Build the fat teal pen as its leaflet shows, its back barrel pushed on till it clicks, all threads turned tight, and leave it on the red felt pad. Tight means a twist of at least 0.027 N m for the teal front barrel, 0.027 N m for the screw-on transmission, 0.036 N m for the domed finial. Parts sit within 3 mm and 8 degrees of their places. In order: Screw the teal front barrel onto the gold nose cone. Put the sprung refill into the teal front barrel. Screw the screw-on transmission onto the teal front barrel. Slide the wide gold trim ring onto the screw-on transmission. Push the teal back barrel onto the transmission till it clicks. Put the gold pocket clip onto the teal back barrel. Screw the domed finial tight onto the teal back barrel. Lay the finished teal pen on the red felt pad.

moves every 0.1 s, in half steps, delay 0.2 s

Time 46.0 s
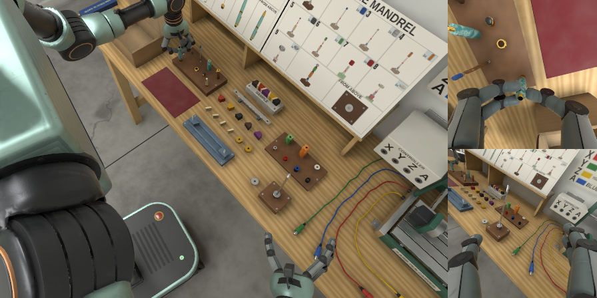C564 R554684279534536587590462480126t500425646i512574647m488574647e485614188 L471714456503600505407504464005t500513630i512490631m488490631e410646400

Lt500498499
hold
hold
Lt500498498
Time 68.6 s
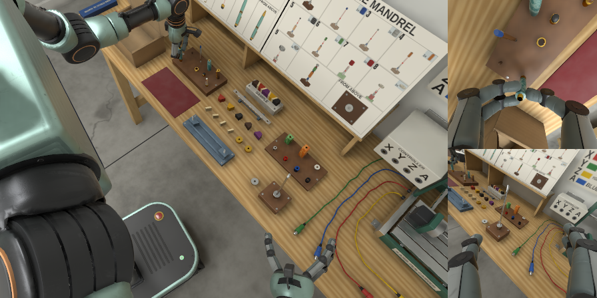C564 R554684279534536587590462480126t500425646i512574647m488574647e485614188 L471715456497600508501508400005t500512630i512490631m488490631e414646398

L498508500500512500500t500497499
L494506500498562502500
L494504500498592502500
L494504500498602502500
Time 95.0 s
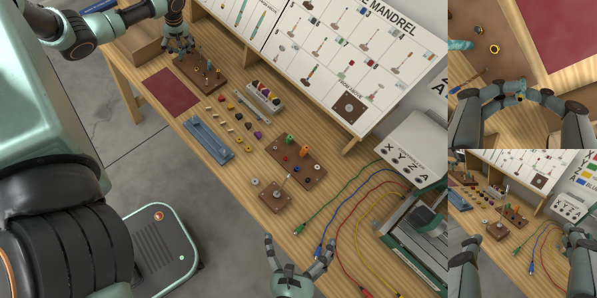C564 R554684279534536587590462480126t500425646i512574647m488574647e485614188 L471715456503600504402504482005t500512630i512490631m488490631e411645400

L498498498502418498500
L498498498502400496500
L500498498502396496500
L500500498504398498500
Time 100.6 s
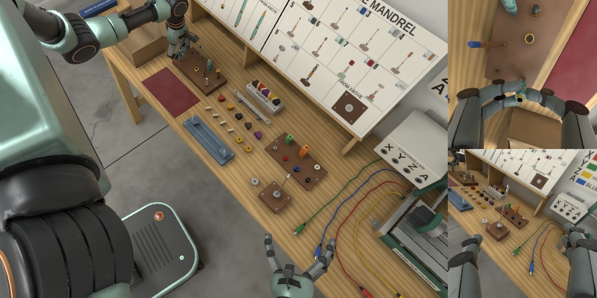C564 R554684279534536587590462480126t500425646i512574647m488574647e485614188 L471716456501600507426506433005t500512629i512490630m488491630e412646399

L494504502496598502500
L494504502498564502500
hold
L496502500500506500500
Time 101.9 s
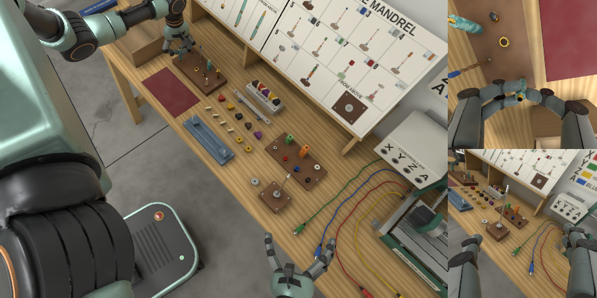C564 R554684279534536587590462480126t500425646i512574647m488574647e485614188 L471716456502600507421505439005t500512630i512490631m488490631e411646399

L500496500502398496500
L500498498502398498500
L502500498502404498500
L500504500502440498500
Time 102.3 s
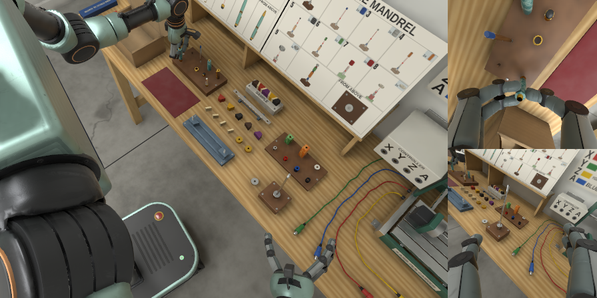C564 R554684279534536587590462480126t500425646i512574647m488574647e485614188 L471715456498600508483508402005t500512630i512490631m488490631e413646398

L498508500502482500500
L496506500500536500500
L494504498498580502500
L494504500496602504500
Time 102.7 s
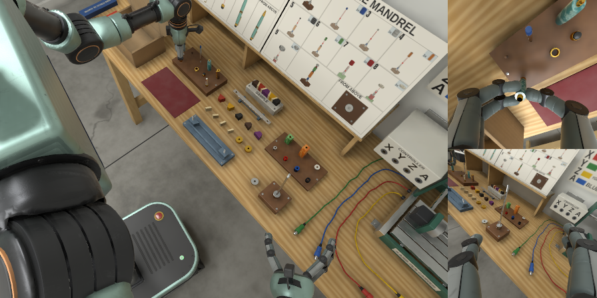C564 R554684279534536587590462480126t500425646i512574647m488574647e485614188 L471716456497600509500509400005t500512630i512490630m488490631e415646398

L494504500496604504500
L494504502496604502500m500503499
L494504502496606502500t500497498i500503499
L494504502498606504500
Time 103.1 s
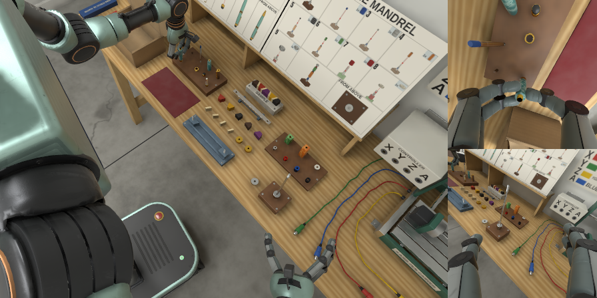C564 R554684279534536587590462480126t500425646i512574647m488574647e485614188 L471716456502600507427506432005t500512629i512490630m488491630e412646399

L494502502498600504500m500502499
L496498500498564502500
L496494500498518500500
L498492500500464500500t500497499
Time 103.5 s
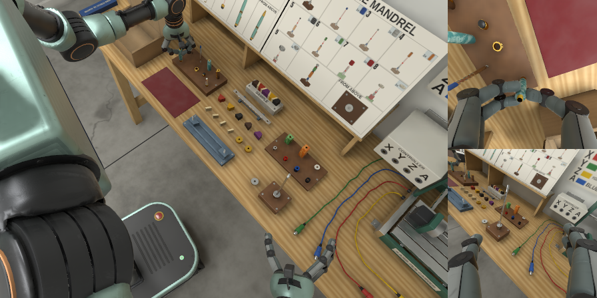C564 R554684279534536587590462480126t500425646i512574647m488574647e485614188 L471716456503600505402504480005t500512629i512490631m488491630e411646400

L498494498502422498500t500498499i500503499
L500496496504402496500
L498498496504398496500
L500498498502396498500
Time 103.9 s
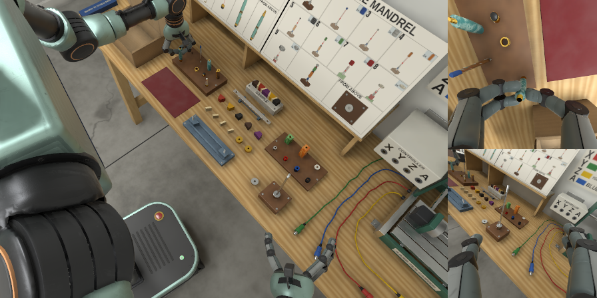C564 R554684279534536587590462480126t500425646i512574647m488574647e485614188 L471716456502600507420506440005t500512629i512490631m488490631e411646399

L500498498502396498500
L500500500502396496500
L500500500504402496500
L500502500502438498500
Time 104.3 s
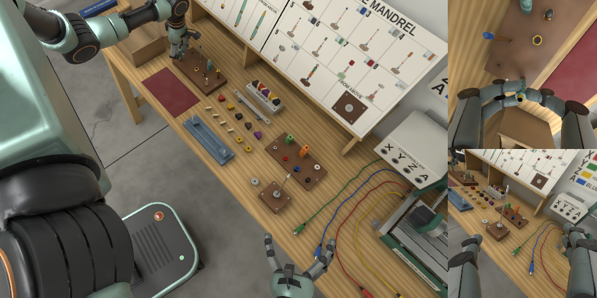C564 R554684279534536587590462480126t500425646i512574647m488574647e485614188 L471716456498600509483508402005t500512629i512490631m488490631e414646398

L498506498500484500500
L496506498498538500500t500498499m500502499
L494506498498580502500
L494504500498600502500
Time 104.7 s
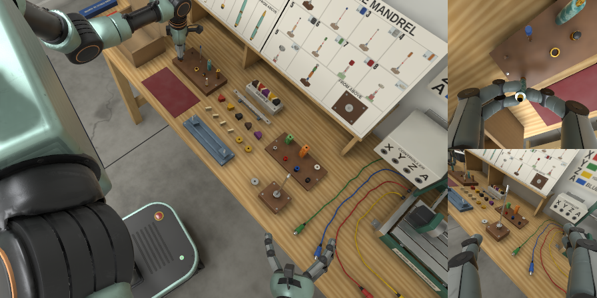C564 R554684279534536587590462480126t500425646i512574647m488574647e485614188 L471716456497600509499509400005t500512629i512490631m488491630e415646398

L494504502498606504500t500497499
L494504502496606504500i500504498
L496502502496608504500
L496502502496604504500
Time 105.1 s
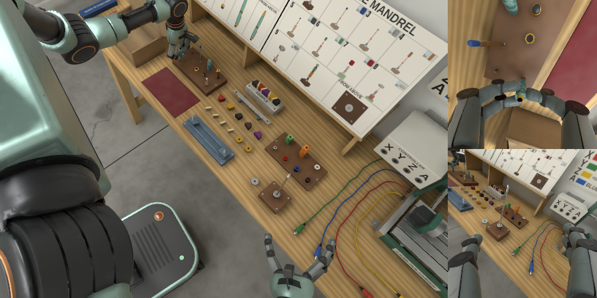C564 R554684279534536587590462480126t500425646i512574647m488574647e485614188 L471717456501600508433506426004t500512629i512489631m488492630e412646398

L496500502498596502500m500499501
L496496502498560502500
L496492500500518500500
L498492500502464498500t500498499i500504498m500499501
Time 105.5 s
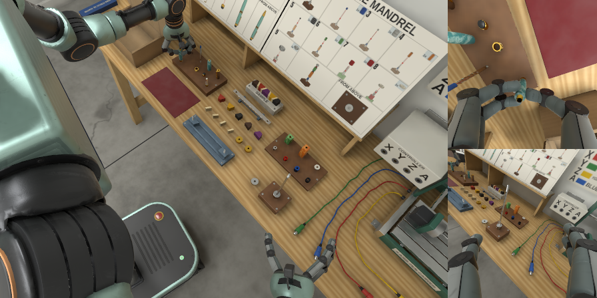C564 R554684279534536587590462480126t500425646i512574647m488574647e485614188 L471717456503600504402504480004t500512629i512489631m488492630e412646400

L498494498502422498500
L500494496502400496500
L500496496502398496500t500499499
L500498498502396496500
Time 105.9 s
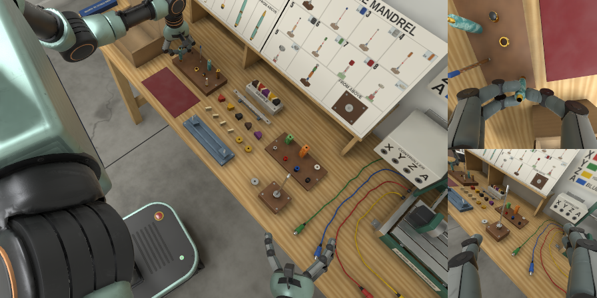C564 R554684279534536587590462480126t500425646i512574647m488574647e485614188 L471716456502600507420505440004t500512630i512489631m488491630e411646399

L500500500502396498500i500503498
L500500500502398498500
L502500500504404496500t500498499
L500502500504438498500
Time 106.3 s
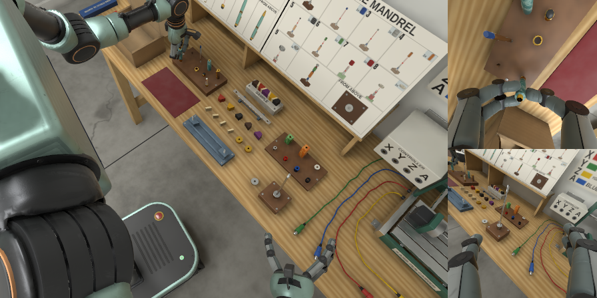C564 R554684279534536587590462480126t500425646i512574647m488574647e485614188 L471716456498600508483508402005t500512630i512490631m488491630e414646398

L498506498500484500500
L496506500498544502500i500503498
L494504500498588502500
L494504500498612502500i500504498
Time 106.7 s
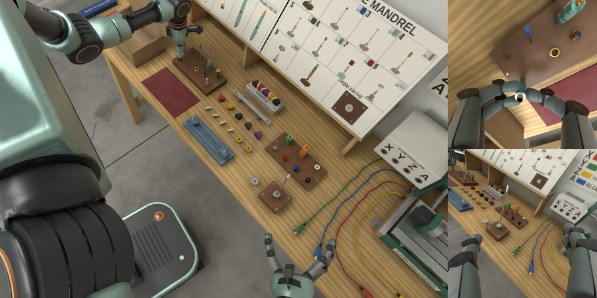C564 R554684279534536587590462480126t500425646i512574647m488574647e485614188 L471717456497600509497509400005t500512629i512490631m488491630e415646398

L494502502496616504500t500497499
L494502502496616504500
L496502502496614504500
L496502500498582502500
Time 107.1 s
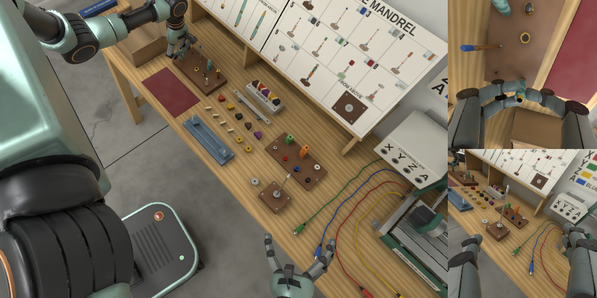C564 R554684279534536587590462480126t500425646i512574647m488574647e485614188 L471717456501600507425506434004t500512629i512489631m488492630e412646399

L496502500498538500500
L496502500500510500500
hold
hold
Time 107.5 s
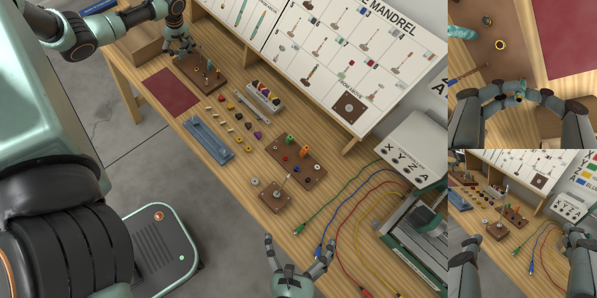C564 R554684279534536587590462480126t500425646i512574647m488574647e485614188 L471717456503600506406505466004t500512629i512489631m488492630e411646399

Lt500498499
Lt500499500i500502499
Lt500501500i500499500m500499500
Lt500502500i500498500m500498500
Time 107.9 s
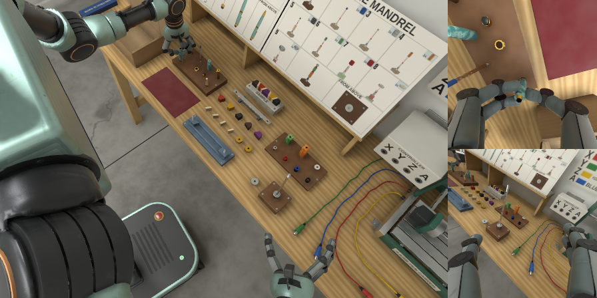C564 R554684279534536587590462480126t500425646i512574647m488574647e485614188 L471717456503600506406505466004t500512629i512489631m488492630e411646399

Lt500503500i500497500m500497500
Lt500504500i500496500m500495500
Lt500504500i500495500m500493501
Lt500503500i500496500m500493501
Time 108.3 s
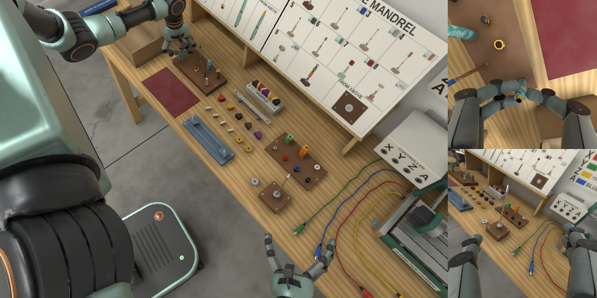C564 R554684279534536587590462480126t500425646i512574647m488574647e485614188 L471717456503600506406504466010t500515629i512486631m488489630e412646399

Li500498500m500496501
Lt500501500
L498496500t500499500i500501500m500501500
L498484500
L498466500
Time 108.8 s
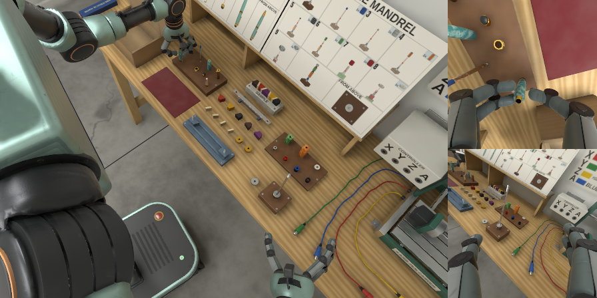C564 R554684279534536587590462480126t500425646i512574647m488574647e485614188 L471717456503600506406504466018t500518629i512483631m488483631e411646399

L506456498498494500500i500501500
L518456499498488500500t500501500
L536464502496480502500
L552472504494472502500
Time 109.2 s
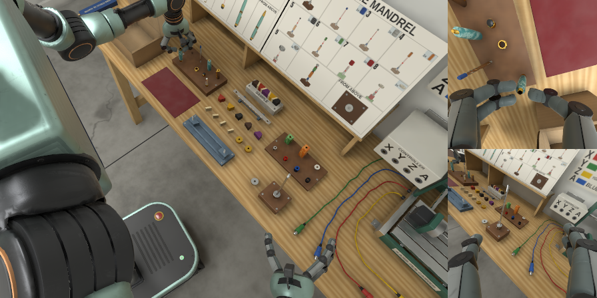C564 R554684279534536587590462480126t500425646i512574647m488574647e485614188 L472710456503600505407504463015t500517629i512484631m488484630e411645400

L558482504494468502500
L554490504496468502500
L544494503496472502500
L534498502498478500500
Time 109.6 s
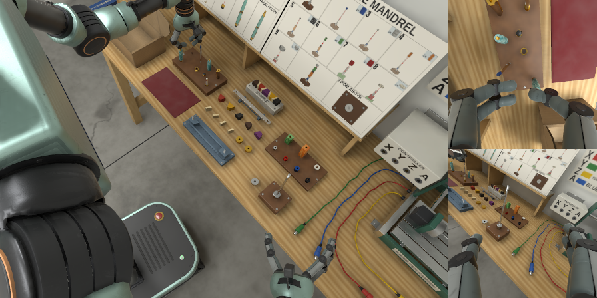C564 R554684279534536587590462480126t500425646i512574647m488574647e485614188 L482706457501600502416501445016t500517629i512484631m488484630e425641402

L520500501498488500500
hold
hold
hold
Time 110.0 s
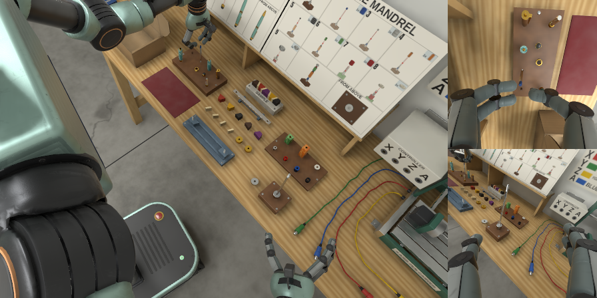C564 R554684279534536587590462480126t500425646i512574647m488574647e485614188 L489706457500600499425499434016t500518629i512484631m488484630e432638403

L498506504t500495500i500505500m500505500
L500514506
L502518504i500505500m500505500
L500518500t500501500i500501500m500501500
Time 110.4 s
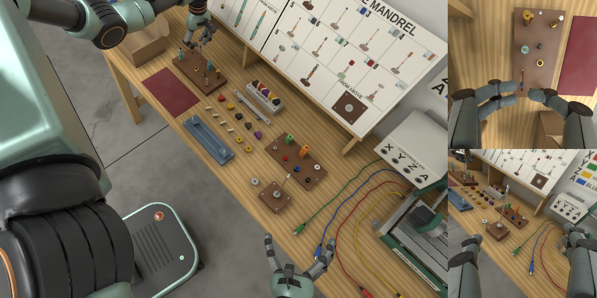C564 R554684279534536587590462480126t500425646i512574647m488574647e485614188 L489708458500600499424499434008t500513629i512488631m488488631e432637404

L498516500t500499499i500501499m500501499
L496512498t500501500i500501500m500501500
L498506500t500499499i500502499
Lm500501500
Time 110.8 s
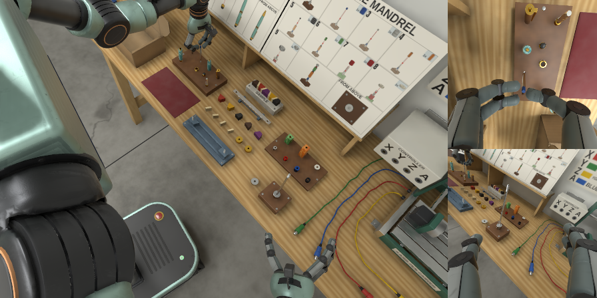C564 R554684279534536587590462480126t500425646i512574647m488574647e485614188 L490711458500600499424500434007t500513629i512489630m488489630e434636404

Lt500499500i500501500
Lt500498500i500501500
Lm500501500
Lt500500501
Lt500499501i500499501m500500501
L498498498
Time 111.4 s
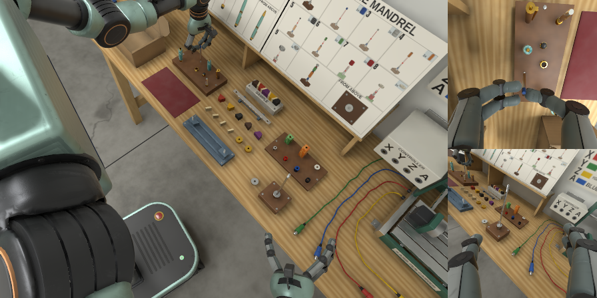C564 R554684279534536587590462480126t500425646i512574647m488574647e485614188 L490711458500600500424500434004t500512629i512491630m488491630e434636404

hold
hold
Lt500496500i500504500m500505500
Lt500495500i500505500
Li500505500m500505500
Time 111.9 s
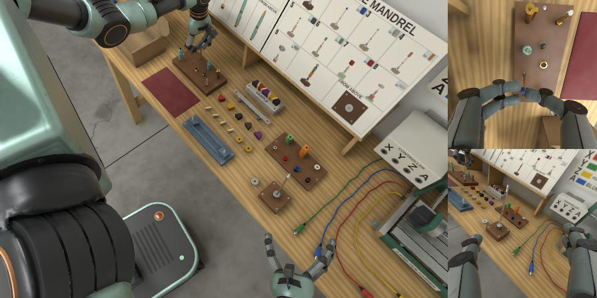C564 R554684279534536587590462480126t500425646i512574647m488574647e485614188 L490711458500600500424500434002t500510630i512491631m488491631e434636403

Lt500500499i500501499m500500499
Lt500500498i500501498
Lm500499499
Lt500497498i500503498m500502499
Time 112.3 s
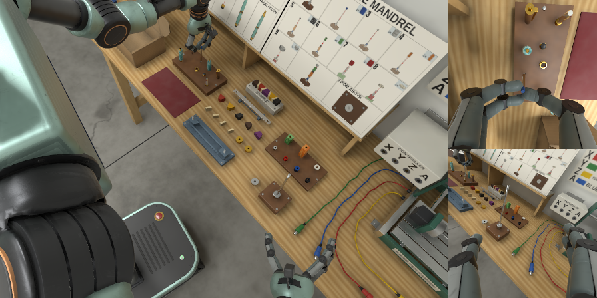C564 R554684279534536587590462480126t500425646i512574647m488574647e485614188 L490711458500600499424499434000t500509630i512492631m488494630e434636403

Lt500497499i500503499
hold
hold
hold
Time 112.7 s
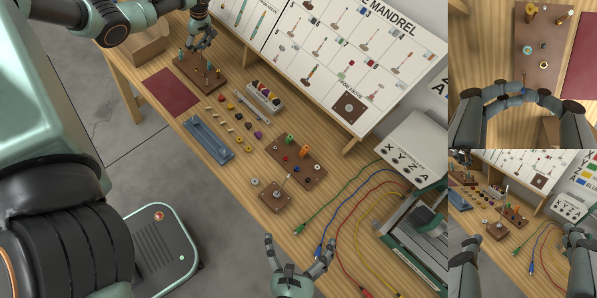C564 R554684279534536587590462480126t500425646i512574647m488574647e485614188 L490711458500600500424500434000t500508629i512492631m488496630e434636403

L498496498
hold
L498498500
hold
L498490500
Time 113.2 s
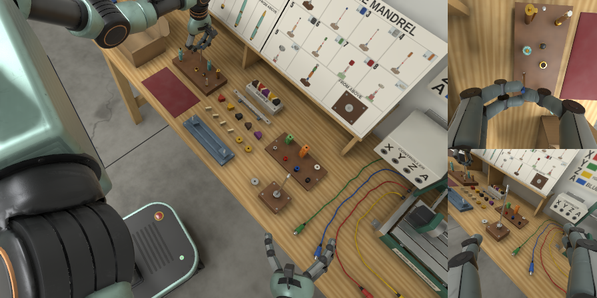C564 R554684279534536587590462480126t500425646i512574647m488574647e485614188 L490711458500600499424500434000t500508629i512492631m488496630e434637403

L498476500
L496464500
L490458499
L478450499
L460440497
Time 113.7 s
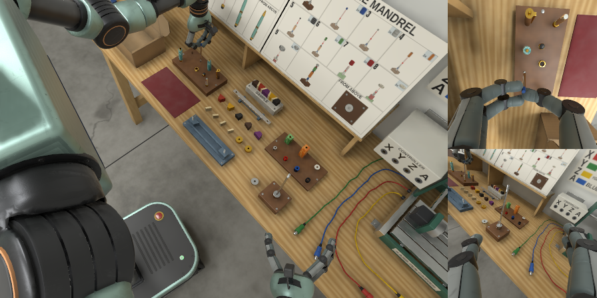C564 R554684279534536587590462480126t500425646i512574647m488574647e485614188 L490706458500600500424500434000t500508629i512493631m488496630e432638403

L444428496
L434424496500500500500
L438442496
L444470496
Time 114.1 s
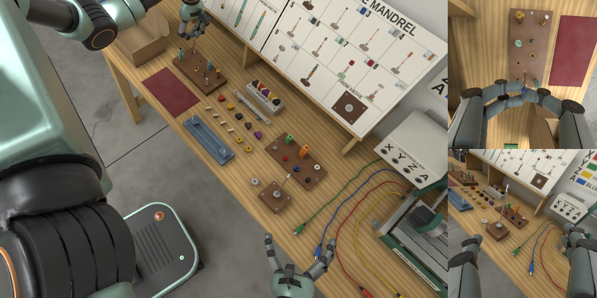C564 R554684279534536587590462480126t500425646i512574647m488574647e485614188 L479691457500600500424500434000t500508629i512493631m488496630e419641405

L460490497
L482498499
hold
hold
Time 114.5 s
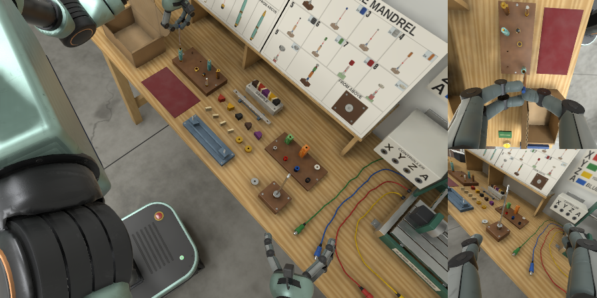C564 R554684279534536587590462480126t500425646i512574647m488574647e485614188 L471687456500600500424500435000t500508629i512493631m488496630e410640407

hold
L500508500508500501500
L502516500514500501500
L500516498510500499500
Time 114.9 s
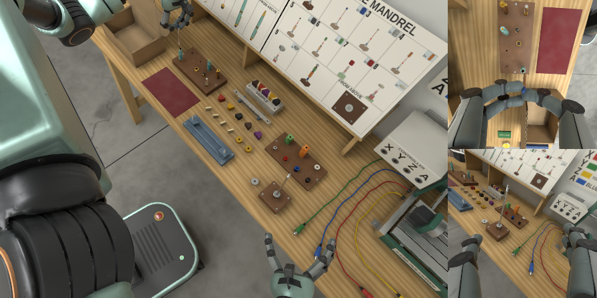C564 R554684279534536587590462480126t500425646i512574647m488574647e485614188 L471687457500600501424500434000t500508629i512493631m488496630e410641407

L500512500
L498512500
L498512500
L496512500
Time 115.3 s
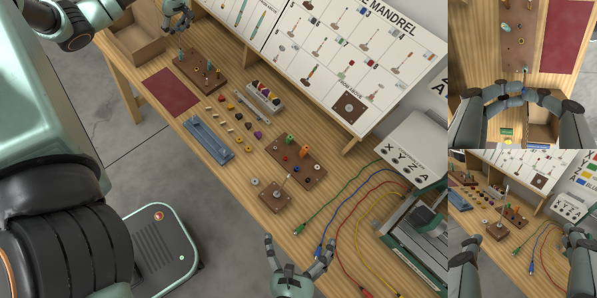C564 R554684279534536587590462480126t500425646i512574647m488574647e485614188 L472691457500600506424504435000t500508629i512493631m488496630e409643404

L496510500
L498506500
L498502500
hold
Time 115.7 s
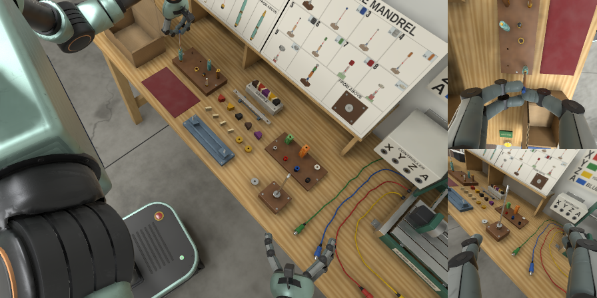C564 R554684279534536587590462480126t500425646i512574647m488574647e485614188 L472693457500600506424504435000t500507629i512493631m488496630e409643404

hold
hold
Lm500499500
Lt500504501i500496501m500495501
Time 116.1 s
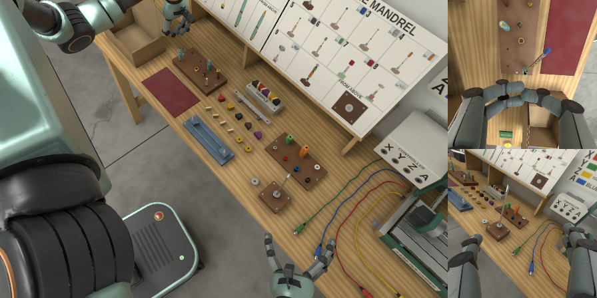C564 R554684279534536587590462480126t500425646i512574647m488574647e485614188 L472694457500600506424504435000t500507629i512495630m488496630e410643404

Lt500508501i500492501m500491501
Lt500509501i500491501m500491501
Lt500506500
hold
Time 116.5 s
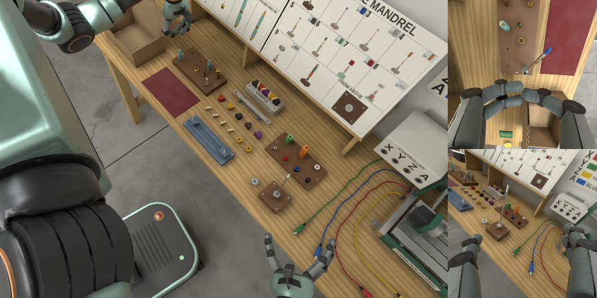C564 R554684279534536587590462480126t500425646i512574647m488574647e485614188 L472694457500600506424504435005t500512630i512490631m488490630e409643404

hold
Lm500499500
L498498496504500502500
L499496488512500505500
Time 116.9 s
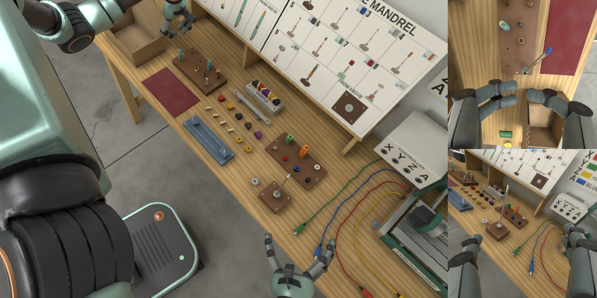C564 R554684279534536587590462480126t500425646i512574647m488574647e485614188 L472694457500600506424504435013t500516629i512485631m488485631e409643404

L501496482518500505500
L501496480522500505500
L501496480522500507500
L501496482520500507500
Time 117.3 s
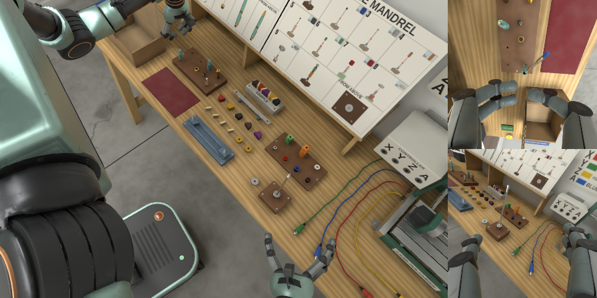C564 R554684279534536587590462480126t500425646i512574647m488574647e485614188 L472693454496598518424509435014t500516629i512485631m488485631e410647398

L499498486516500505500
L499502492512500503500
L498506496508500503500
hold
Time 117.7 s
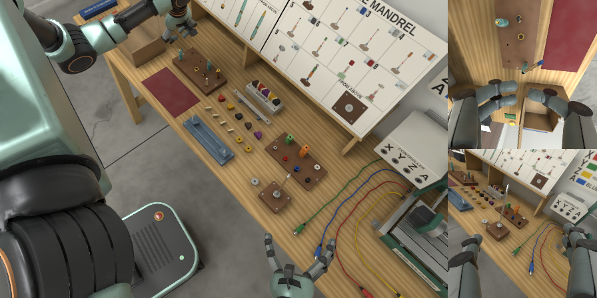C564 R554684279534536587590462480126t500425646i512574647m488574647e485614188 L472693452493595529424513437014t500516629i512485631m488485631e411650392

hold
hold
L499498488510498503500t500502500i500498499m500498500
L502500476522496503500
L506500466530496504500
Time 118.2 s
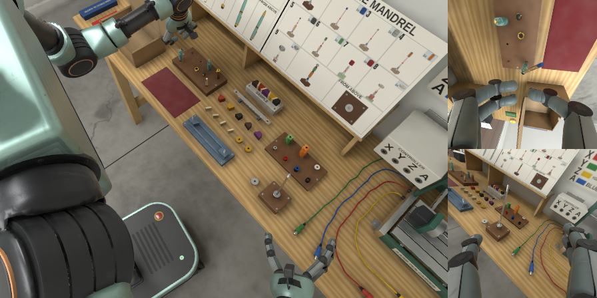C564 R554684279534536587590462480126t500425646i512574647m488574647e485614188 L472693451491594533424515437014t500516629i512485631m488485631e412651389

L506500464532496504500i500499500
L504500464532496506500
L504500466532496506500
L504500470530496504500
